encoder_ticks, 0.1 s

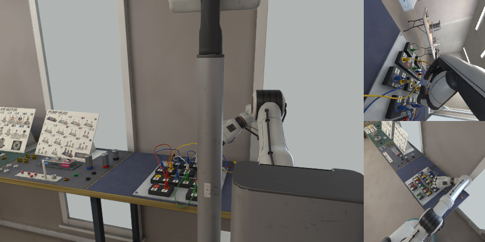R joints -6 48 64 -86 -121 49, 649 274 988, 15 66 -74, -93 35 13, 11, tips 25 44 154, 25 90 156, 9 62 106, -14 57 94, -30 55 84. Torso joints 500. Base. Camera -566 71 1477, 93 26 -26, 27 -96 -2
1980,2592,2780,1065,671,2605,11,25,44,154,25,90,156,9,62,106,-14,57,94,-30,55,84,500,0,0,2048

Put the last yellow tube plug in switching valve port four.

1991,2574,2806,1081,693,2608,12,25,44,154,25,90,156,9,62,106,-14,57,94,-30,55,84,500,0,0,2048
